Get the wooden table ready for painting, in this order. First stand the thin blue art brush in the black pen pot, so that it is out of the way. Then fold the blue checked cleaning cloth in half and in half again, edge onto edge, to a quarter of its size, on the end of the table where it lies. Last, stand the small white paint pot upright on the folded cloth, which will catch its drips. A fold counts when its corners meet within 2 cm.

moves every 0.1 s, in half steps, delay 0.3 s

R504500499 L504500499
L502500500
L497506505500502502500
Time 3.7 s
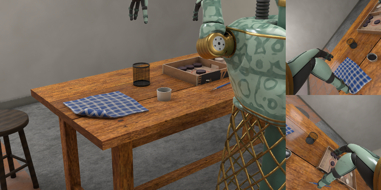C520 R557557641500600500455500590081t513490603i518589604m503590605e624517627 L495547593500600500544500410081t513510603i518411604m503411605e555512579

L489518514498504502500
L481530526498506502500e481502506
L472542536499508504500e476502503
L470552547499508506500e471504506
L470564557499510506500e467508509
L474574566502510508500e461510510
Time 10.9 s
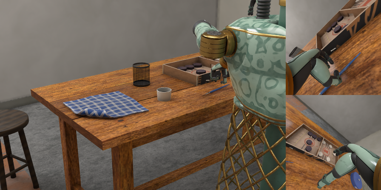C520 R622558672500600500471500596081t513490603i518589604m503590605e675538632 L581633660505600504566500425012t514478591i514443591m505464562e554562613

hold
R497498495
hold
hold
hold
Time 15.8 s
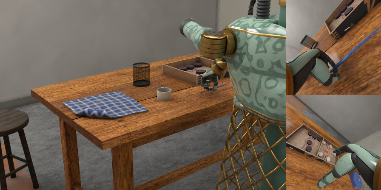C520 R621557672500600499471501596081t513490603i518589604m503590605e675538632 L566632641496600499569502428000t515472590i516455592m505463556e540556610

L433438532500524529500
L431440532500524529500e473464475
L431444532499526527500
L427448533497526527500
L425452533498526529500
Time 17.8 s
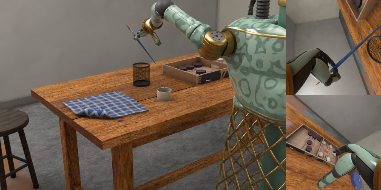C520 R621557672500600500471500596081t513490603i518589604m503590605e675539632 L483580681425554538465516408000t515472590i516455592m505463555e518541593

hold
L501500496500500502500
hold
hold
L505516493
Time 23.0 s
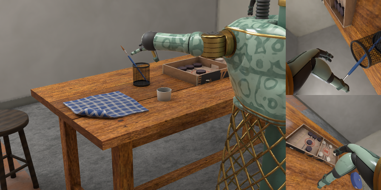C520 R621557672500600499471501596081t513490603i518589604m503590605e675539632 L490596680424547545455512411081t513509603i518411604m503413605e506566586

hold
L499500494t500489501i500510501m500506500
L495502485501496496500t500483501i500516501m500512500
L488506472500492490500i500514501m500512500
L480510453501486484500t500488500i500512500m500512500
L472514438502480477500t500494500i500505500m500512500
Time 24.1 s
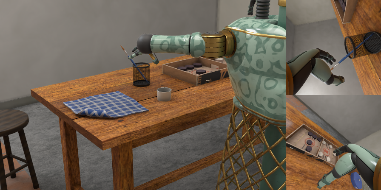C520 R621557672500600499471501596081t513490603i518589604m503590605e675539632 L483600664427561533474520406045t512490604i518431605m503432605e500567572

L465520425501474473500t500497500i500503500m500502500
L463520426501474473500t501500500i500501500m500501500
L463520426501476473500t500495500i500503500
L463520426501476473500t500501500i500499500m500502500
L465520425500476471500t500501500i500499500
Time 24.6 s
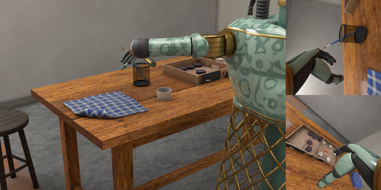C520 R621557672500600499471501596081t513490603i518589604m503590605e675539632 L474606644439577518502525403040t513487604i518435605m504433605e497567557

L465520425499476474500m500501500
L463520426499476474500
L463522424501474473500
L463522424501474473500
L462522422501476473500
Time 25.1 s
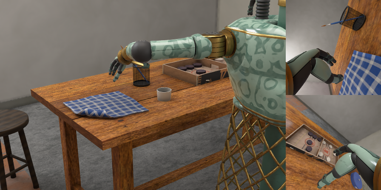C520 R621557672500600500471501596081t513490603i518589604m503590605e675539632 L464612623459591507530521407039t513486604i518435605m503435605e498566544

L463522424501476473500
L463526424501476473500
L466532429499476476500
L472542440500478478500
L481548455500482482500
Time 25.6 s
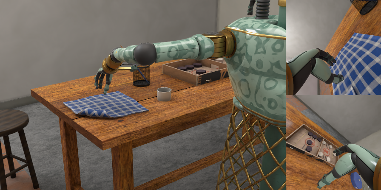C520 R621557672500600500471500596081t513490603i518589604m503590605e675539632 L454619602483598501555511417039t513487604i518435605m503435605e501566535

L489542474500490488500
L496532489499496496500
L501526496500498500500
L504518499
L504508499
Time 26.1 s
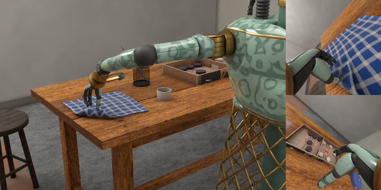C520 R621557672500600500471501596081t513490603i518589604m503590605e675539632 L448630590500600500568500427039t513487604i518435605m503435605e500567537

hold
hold
hold
hold
L504498501
L507498503
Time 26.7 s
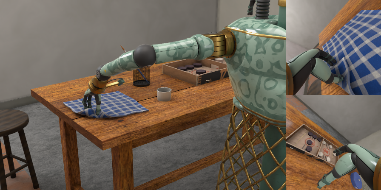C520 R621557672500600500471500596081t513490603i518589604m503590605e675539632 L448634589499600500568501427039t513487604i518435605m503435605e500567538

hold
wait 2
L504498497t500495500i500505500m500505500
L505500495
L507500495t500495500i500505500m500505500
L507498495t500496500i500506500m500505500
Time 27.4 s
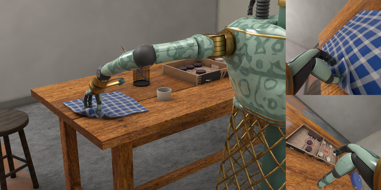C520 R621557672500600500471501596081t513490603i518589604m503590605e675539632 L448634590499600500568501427039t513486604i518435605m503435605e500567537

L507498495t500496500i500505500m500505500
Lt500496500i500506500m500505500
L505498497t500496500i500506500m500505500
L507498495t500496500i500506500m500505500
L507500495t500496500i500506500m500505500
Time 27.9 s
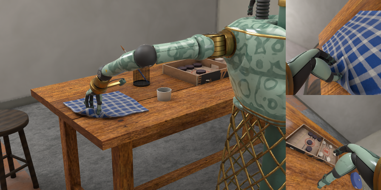C520 R621557672500600500471501596081t513490603i518589604m503590605e675539632 L450634589499600500568501427024t513480604i518444605m503443605e500567536

L507500495t500496500i500506500m500505500
L507498495t500495500i500506500m500505500
L507498496t500495500i500507500m500505500
L505500497t500495500i500507499m500505500
L505500495t500495500i500506498m500505500
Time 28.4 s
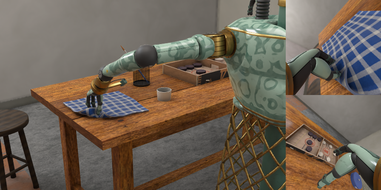C520 R621557672500600500471501596081t513490603i518589604m503590605e675539632 L451634588499600500568501427010t513474605i518452606m503451605e501567534

L505498495t500494500i500505498m500505500
Lm500506499
Lt500494498i499503499m500503499
L504498499t501485495i498509497m500506497
L504488501t502478491i498515494m501508496
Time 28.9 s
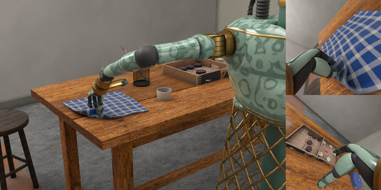C520 R621557672500600500471501596081t513490603i518589604m503590605e675539632 L451634587499600500568501427001t513471606i519457606m503457606e501567533

L505476503t503475490i498516493m501508496
L505470503m501508496
L507472503
L504482501
Li498515493
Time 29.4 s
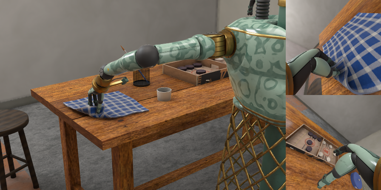C520 R621557672500600500471501596081t513490603i518589604m503590605e675539632 L452630587499600500568501427000t512470605i517458605m503459606e502566532

hold
hold
hold
hold
hold
Lt503475490
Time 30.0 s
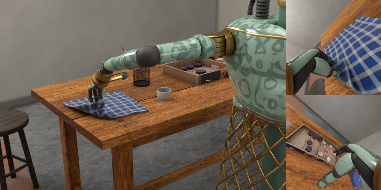C520 R621557672500600500471501596081t513490603i518589604m503590605e675539632 L452628587499600500568501427000t513470605i519458606m503460605e502566531

Li497516493
hold
hold
Lm501508496
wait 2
Lt503474489
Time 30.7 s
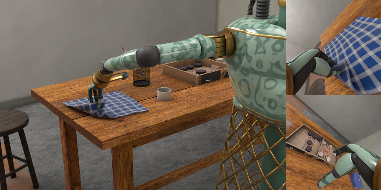C520 R621557672500600500471501596081t513490603i518589604m503590605e675539632 L452628587499600500568501427000t512470605i518458605m503460606e502566531

hold
L505496503500502500500
L507494507498508500500
L513488512496516501500
L518482519494526501500
L523480524494532501500
L525478524494534501500
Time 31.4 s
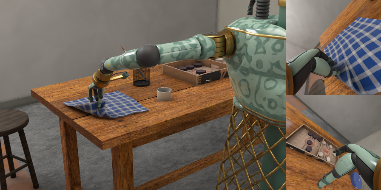C520 R621557672500600500471501596081t513490603i518589604m503590605e675539632 L453627589499600499565500424000t512470605i518458605m502460605e502566532

L525476526492536502500
L525476526492536502500
L525478526492536502500
L525480526492536502500
L527482521492536500500
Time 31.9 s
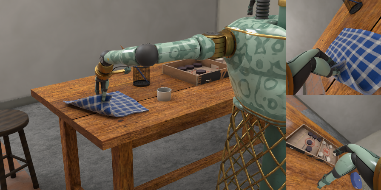C520 R621557672500600500471501596081t513490603i518589604m503590605e675539632 L458621595497600493539495408000t512470605i518458605m502460605e501565535

L529484521492536500500
L530488519492536502500
L532490516492536502500
L533494514492536502500
Re498498500 L535498511492536502500e496506519
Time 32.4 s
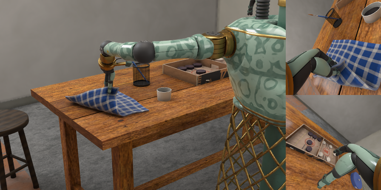C520 R621557672500600500471501596081t513490603i518589604m503590605e675539632 L465616601493599487506488401000t512470605i518458605m502461605e499564541

L536502509492536502500
L540506504492536502500
L539510502494536501500
L539514500492534500500
L538516499492534502500
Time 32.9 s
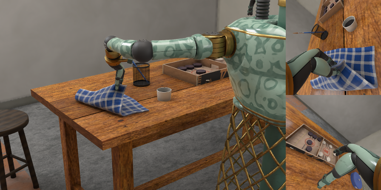C520 R621557672500600499471501596081t513490603i518589604m503590605e675538632 L473616605486598483472480406000t512470605i518458605m502461605e498565544

L536518499492536502500
L532522496492536502500
L527526495492536502500
L525528493492536502500
L523530491492536500500
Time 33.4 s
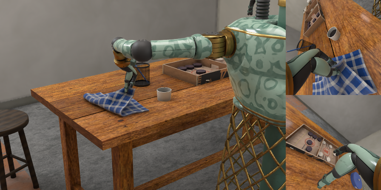C520 R621557672500600500471501596081t513490603i518589604m503590605e675538632 L483620605479596482443473422000t512470605i518459605m502461605e497565547

L522532489492534500500
L518532490494532501500
L515526491495528503500
L511516494496518501500
L507508496498510500500
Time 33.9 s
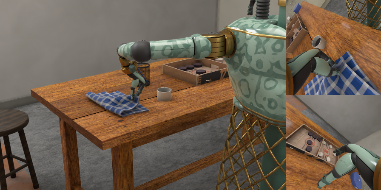C520 R621557672500600500471501596081t513490603i518589604m503590605e675538632 L489629603472595483421468447000t512469605i518459605m502461605e497567551

hold
hold
hold
hold
hold
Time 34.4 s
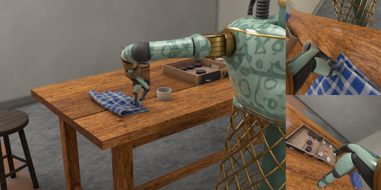C520 R621557672500600500471501596081t513490603i518589604m503590605e675538632 L490632602469594485416466459000t512469605i518459605m502461605e497568552

L502500498
hold
L502500498
hold
hold
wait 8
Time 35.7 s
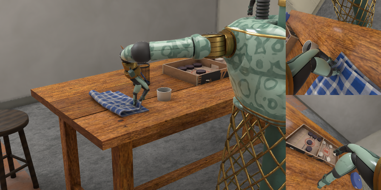C520 R621557672500600500471501596081t513490603i518589604m503590605e675538632 L490632602469594485416466458000t512469605i518459605m502461605e497568552

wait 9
L502498498
L508492490
L515486483
L520486478
L518492478
L508506488
L498516498
L496514503
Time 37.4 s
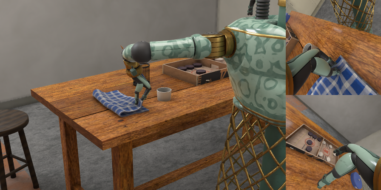C520 R621557672500600500471501596081t513490603i518589604m503590605e675538632 L493630599469594485416466458000t512469605i518459605m502461605e498567547

L500506500
hold
hold
L501498504
L498500511
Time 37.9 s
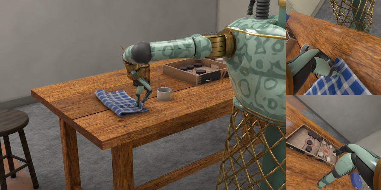C520 R621557672500600499471501596081t513490603i518589604m503590605e675538632 L493632598469594485416466459000t512469605i518459605m502461605e497567548

L496502513
L496502511
L499500506
hold
hold
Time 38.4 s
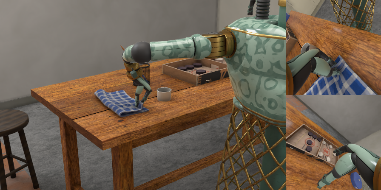C520 R621557672500600500471501596081t513490603i518589604m503590605e675538632 L492632601469594485416466458000t512469605i518459605m502461605e497568550

hold
L504498499t503475490m502506496
L506498499t502484494i499506497m501500498
L508498500t501503499i500488502m501486501
L508498500t501516499i500479500m500480500
L508498500t501519499i499479500m501478500
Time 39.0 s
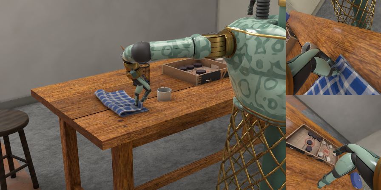C520 R621557672500600500471501596081t513490603i518589604m503590605e675538632 L492632601469594485416466458000t512469605i518459605m502461605e497567551

L508498500i499484499
L508498500t500507500i499493499
L508496498
L510486500502496500500
L511472502502490500500
